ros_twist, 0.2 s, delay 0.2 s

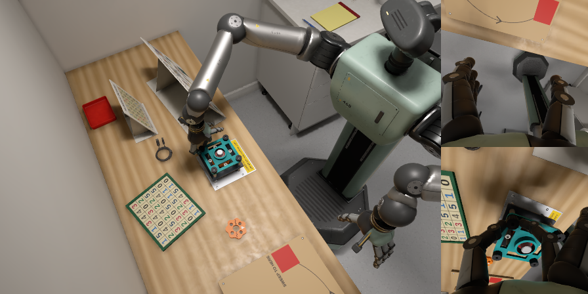R 577 -334 120, -5 -1 -100, -95 -29 5, 20, tips 0 -23 145, 23 103 128, 0 15 147, -23 104 128. L 439 282 276, 0 0 -100, 0 -100 0, 126, tips 0 76 145, 23 -74 147, 0 -74 147, -23 -74 147. Base. Camera 887 263 1222, -29 -43 -86, -80 60 -4

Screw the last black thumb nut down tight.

right_twist: {linear: {x: 0.003, y: 0.006, z: 0.002}, angular: {x: 0.00, y: -0.01, z: -2.22}}
right_gripper: {position: 0.004}
right_thumb: {thumb_x: 0.000, thumb_y: 0.000, thumb_z: 0.000}
right_index: {index_x: 0.000, index_y: 0.000, index_z: 0.000}
right_middle: {middle_x: 0.000, middle_y: -0.005, middle_z: -0.003}
right_ring: {ring_x: 0.000, ring_y: 0.000, ring_z: 0.000}
left_twist: {linear: {x: 0.000, y: 0.000, z: 0.000}, angular: {x: 0.00, y: 0.00, z: 0.00}}
left_gripper: {position: 0.126}
left_thumb: {thumb_x: 0.000, thumb_y: 0.000, thumb_z: 0.000}
left_index: {index_x: 0.000, index_y: 0.000, index_z: 0.000}
left_middle: {middle_x: 0.000, middle_y: 0.000, middle_z: 0.000}
left_ring: {ring_x: 0.000, ring_y: 0.000, ring_z: 0.000}
cmd_vel: {linear: {x: 0.000, y: 0.000}, angular: {z: 0.00}}
